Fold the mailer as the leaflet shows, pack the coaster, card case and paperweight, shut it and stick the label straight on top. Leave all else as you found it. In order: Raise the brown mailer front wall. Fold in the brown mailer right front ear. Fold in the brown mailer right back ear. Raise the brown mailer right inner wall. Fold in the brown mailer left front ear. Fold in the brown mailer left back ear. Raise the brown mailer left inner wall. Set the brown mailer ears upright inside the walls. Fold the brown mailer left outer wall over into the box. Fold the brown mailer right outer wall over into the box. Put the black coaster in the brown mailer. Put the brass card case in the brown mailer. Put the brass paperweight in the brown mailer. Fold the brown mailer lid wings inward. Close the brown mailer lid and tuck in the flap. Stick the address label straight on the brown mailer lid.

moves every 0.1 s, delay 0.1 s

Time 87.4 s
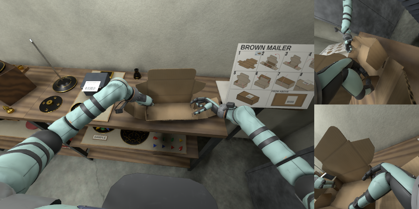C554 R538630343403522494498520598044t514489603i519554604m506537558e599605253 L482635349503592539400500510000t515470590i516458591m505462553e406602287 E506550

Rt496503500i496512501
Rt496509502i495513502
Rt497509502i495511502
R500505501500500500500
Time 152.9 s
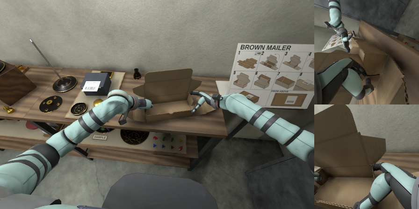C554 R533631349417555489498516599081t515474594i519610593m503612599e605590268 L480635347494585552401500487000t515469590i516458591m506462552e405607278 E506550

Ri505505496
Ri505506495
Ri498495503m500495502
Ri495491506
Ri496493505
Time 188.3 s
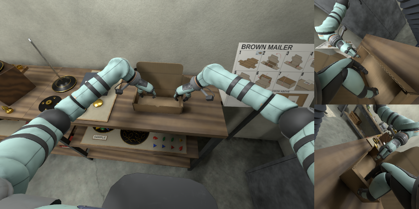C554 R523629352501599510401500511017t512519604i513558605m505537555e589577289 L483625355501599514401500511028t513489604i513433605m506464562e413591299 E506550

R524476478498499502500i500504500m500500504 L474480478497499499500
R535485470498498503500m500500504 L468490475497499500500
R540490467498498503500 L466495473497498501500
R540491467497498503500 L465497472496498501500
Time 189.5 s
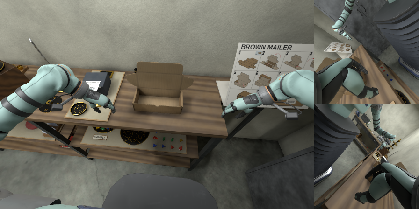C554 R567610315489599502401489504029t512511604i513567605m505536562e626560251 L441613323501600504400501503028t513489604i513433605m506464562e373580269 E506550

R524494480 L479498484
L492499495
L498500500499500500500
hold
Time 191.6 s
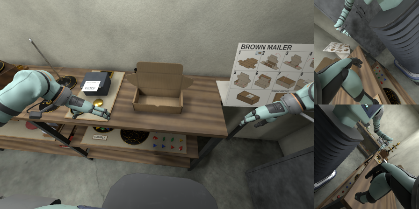C554 R578608306486599500401486503029t512511604i513567605m505536562e629553241 L432612316500600501400500502081t513528592i517392592m505395594e367575260 E506550

Ri500501500 Lt501501498
Rt500495501i500508500m500501505 Lm500498499
Rt500481499i501522496m499510520
Rt500468493i503534490m498539534
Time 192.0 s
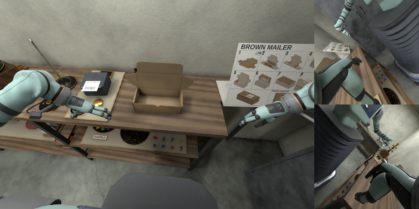C554 R578608306486599500401486503031t512510604i513569605m505537563e629553241 L432612316500600501400500502081t513531589i518390590m504390591e367576260 E506550

Rt500466486i505533485m498566524
Rt499476487i504522488m499564507
Rt500487490
hold
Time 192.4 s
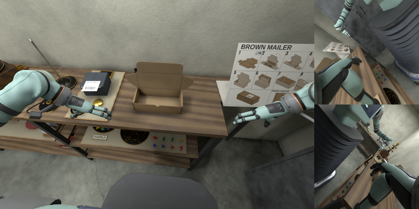C554 R578608306486599500401486503081t512474595i517606592m503595597e629553241 L432612316500600501400500502081t513531588i518390590m504389591e367576260 E506550

Rt501498497
B501501500
B504507500
B511518500
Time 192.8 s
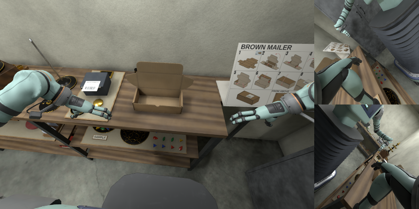C554 R578608306486599500401486503081t513469589i518610590m503610591e629553241 L431612316500600501400500502081t513531588i518390590m504389591e367576260 E506550

R497498501 B519530500
B526540500
B530547500
B530549500
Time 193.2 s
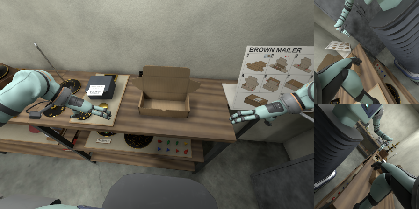C554 R576608307486599501401486503081t513469589i518610590m503611591e627554243 L430611317500600501400500502081t513531588i518390590m504389591e365576261 E506550

B529546500
B525539500
R505499495500500501500 B519529500
B511517500
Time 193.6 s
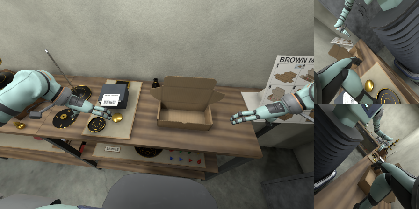C554 R578608305487599500401487503081t513469589i518610590m503611591e631553239 L432612315501600500400501502081t513531588i518390590m504389591e369575258 E506550

hold
hold
R502499497
hold
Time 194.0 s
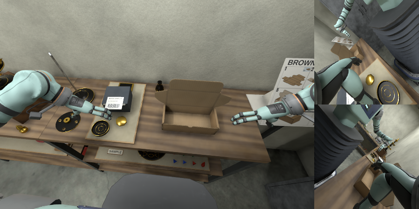C554 R578608305486599500401486503081t513469589i518610590m503611591e630553240 L432612315500600501400500503081t513531588i518390590m504389591e368575259 E506550

hold
hold
hold
hold
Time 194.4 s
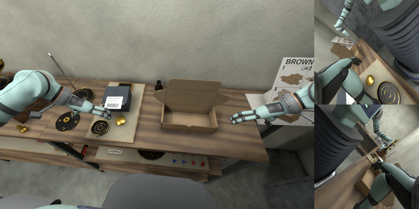C554 R578608306486599500401486503081t513469589i518610590m503611591e629554241 L432612316500600500400500502081t513531588i518390590m504389591e368576260 E506550

hold
L497514505500503500500t499496505i500504504m500505504
L493530511500506500500t499491509i500510508m500510508
L494537508t500489509i500512509m500512509
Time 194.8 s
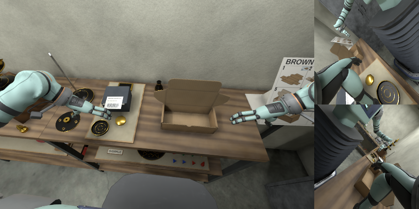C554 R578608306486599500401486503081t513469589i518610590m503611591e629554241 L431615317500600501400500504081t513530589i518391590m504390591e368577261 E506550

L497537502500501501500t500491506i500512508m500511508
L499530499i500505503m500505503
L500523498t500496502i500504502m500504502
L501520498t500500501i500501501m500501501
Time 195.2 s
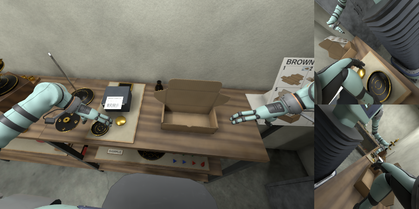C554 R578608306486599500401486503081t513469589i518610590m503611591e629554241 L429630319500600500400500508081t513519599i518404600m504403601e373586260 E506550

L501517499500500500500t500503498i500505502m500503501
L500509499t500503499i500501501m500501501
Lt500498501
L499499499t500495502i500502501m500501501
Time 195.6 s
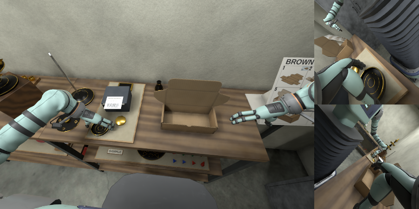C554 R578608306486599500401486503081t513469589i518610590m503611591e629554241 L430638319500600500400500508081t513520599i518407602m504405602e375590259 E506550

Lt500499500i500499500m499500500e502504499
Lt500498500
Lm500499499
hold
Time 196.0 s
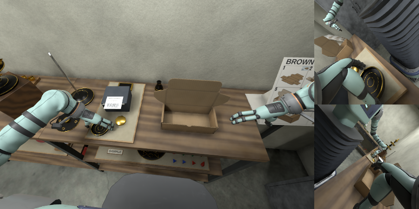C554 R578608306486599500401486503081t513469589i518610590m503611591e629553241 L429638319500600500400500508081t513517600i518405602m503405603e375591259 E506550

hold
L500499500
L501499501
hold
hold
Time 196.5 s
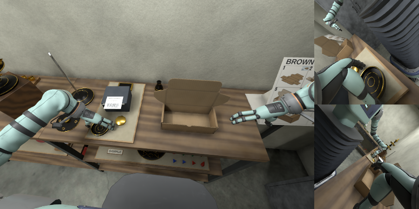C554 R578608306486599500401486503081t513469589i518610590m503611591e629553241 L430638319500600500400500508081t513516600i518405601m504405602e375591259 E506550

hold
Lt500496503i500509504m500505503
Lt500491505i500514504m500511504
Lt500490504i500514503m500512503
Lt500488502i500507501m500511501
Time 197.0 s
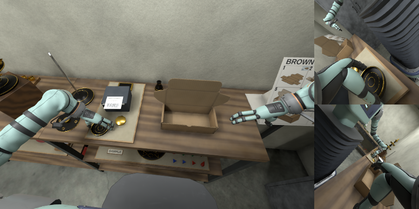C554 R578608306486599500401486503081t513469589i518610590m503611591e629553241 L430638319500600500400500508081t512511603i518416605m504411605e375591259 E506550

Lt500502499i500504500m500505500
Li500499500m500505500
Lt500505499m500505500
Li500499500m500506500
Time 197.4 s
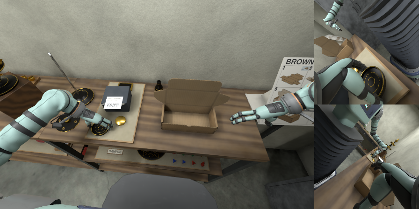C554 R578608306486599500401486503081t513469589i518610590m503611591e629553241 L430638319500600500400500508080t513511603i518418605m504417605e375591259 E506550

Lt500486503i500506501m500502501
Lt501477503i500512501m500504500
Lt501472502i500515501m500506500
Li499516501m500507500
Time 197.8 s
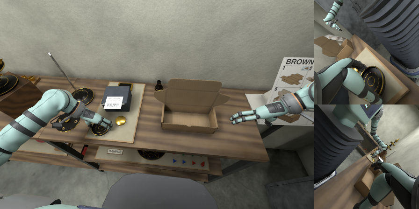C554 R578608306486599500401486503081t513469589i518610590m503611591e629554241 L430638320500600500400500508074t513505604i518419605m504418605e375591259 E506550

Lm500508501
hold
Lt500478501m500508500
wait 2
L499487499
L499474499
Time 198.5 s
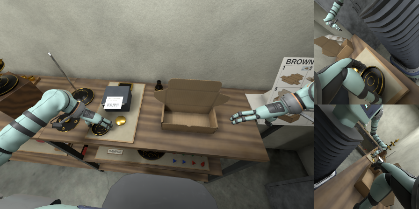C554 R578608306486599500401486503081t513469589i518610590m503611591e629554241 L430638319500600500400500508073t513505604i518419605m503419605e375591259 E506550

L500463499
L500456499
L501453500
L504455500500499500500
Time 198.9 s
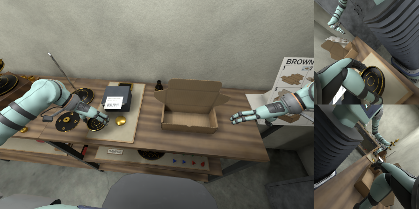C554 R578608306486599500401486503081t513469589i518610590m503611591e629553241 L430623319500600500400500508073t512505604i518419605m503419605e371582261 E506550

L518465500500497500500
L534477502500494499500e508500520
L546490503500492499500e515512524
L552500503500491499500e521517527
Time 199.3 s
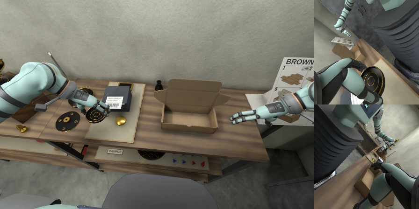C554 R578608306486599500401486503081t513469589i518610590m503611591e629553241 L438608320499600500400499503073t512505604i518419605m503419605e370575267 E506550

L554503503500491499500e525519528
L554504502500491499500e529520529
L554505502501491500500e533519529
L554504503501491500500e536518528
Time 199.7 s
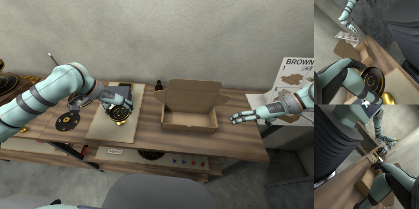C554 R578608306486599500401486503081t513469589i518610590m503611591e629553241 L460610321499600499401499489073t512505604i518419605m503419605e381583280 E506550

L553503503501491499500e539517526
L553504503501492499500e541515524
L552503503501493499500e543513522
L551502503500494499500e545510520
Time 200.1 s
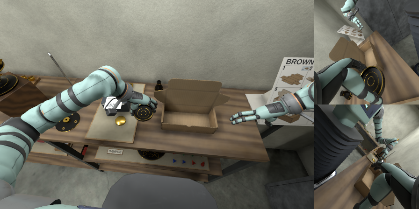C554 R578608306486599500401486503081t513469589i518610590m503611591e629553241 L484612323499600500403499476073t512505604i518419605m503419605e397589292 E506550

L550502503500495499500e545508517
L549501503501496500500e546505515
L549501503501496500500
L549501503501496499500
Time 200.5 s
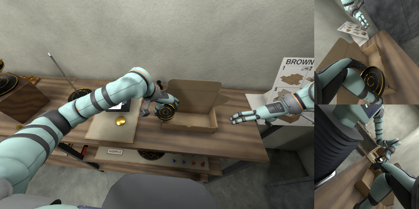C554 R577608306486599500401486503081t513469589i518610590m503611591e629553241 L506614325499600500405499469073t512505604i518419605m503419605e417592300 E506550

L549501503501496499500
L549501504501496499500
L548501503501496499500e545491505
L545501503501497500500e541485506
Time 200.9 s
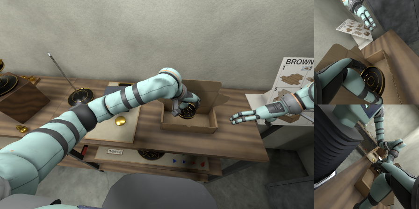C554 R577608306486599500401486503081t513469589i518610590m503611591e629553241 L528615327499600500407499463073t512505604i518419605m503419605e437591304 E506550

L527500501e525489504
L508499500501499499500e508497501
hold
hold
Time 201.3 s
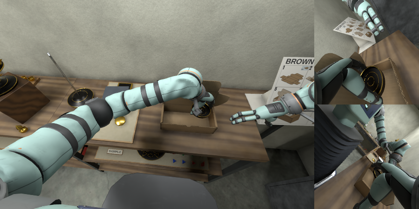C554 R577608306486599500401486503081t513469589i518610590m503611591e628553241 L540615328499600500408500460073t512505604i518419605m503419605e448586305 E506550

hold
hold
L500509499
L500520499
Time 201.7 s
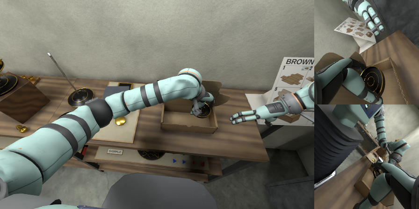C554 R577608306486599500401486503081t513469589i518610590m503611591e629553241 L540615328500600501408500460073t512505604i518419605m503419605e448587305 E506550

L499524499
L498525499
L498526499500501500500
L499526499
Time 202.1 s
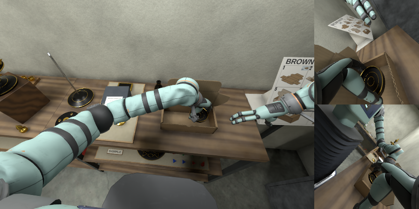C554 R577608306486599500401486503081t513469589i518610590m503611591e628553241 L540626328500600501408500460073t512505604i518419605m503419605e448591302 E506550

L499522499
L499518499
L499513499
L499508499
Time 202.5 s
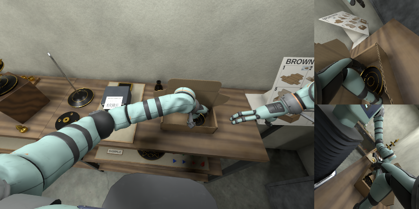C554 R577608306486599500401486503081t513469589i518610590m503611591e628553241 L540637328499600500408500461073t512505604i518419605m503419605e448595299 E506550

L499503499
hold
hold
Lt500486502i499511501m501505500
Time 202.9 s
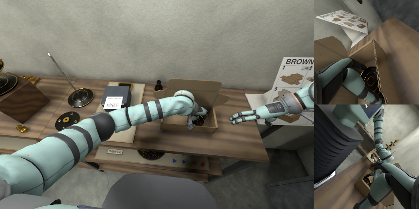C554 R577608306486599500401486503081t513469589i518610590m503611591e628553241 L541639328500600501408500461073t512505604i518419605m503419605e448596298 E506550

Lt500497500i500503500m500501500
Lt500501500i500499500m500499500
Lt500501500i500498500m500498500
Lt500501500i500498500m500497500
Lt500501500i500498500m500497500
Lt500502500i500497500m500496500
Lm500496500
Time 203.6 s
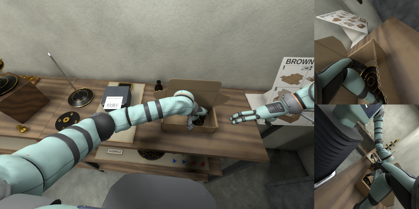C554 R577608306486599500401486503081t513469589i518610590m503611591e628553241 L540640328500600501408500461080t512508604i518416605m503416605e448596298 E506550

hold
Lm500498500
hold
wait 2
L499488498t500505498i500494497m500493498
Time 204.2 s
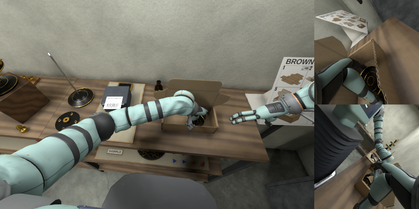C554 R577608306486599500401486503081t513469589i518610590m503611591e628553241 L540640328500600501408500461081t512510603i518414605m503412605e448596298 E506550

L499475498t500508496i500491496m500489496
L498465496t500506497m500493497
L497459494
L491458493500501500500m500501500
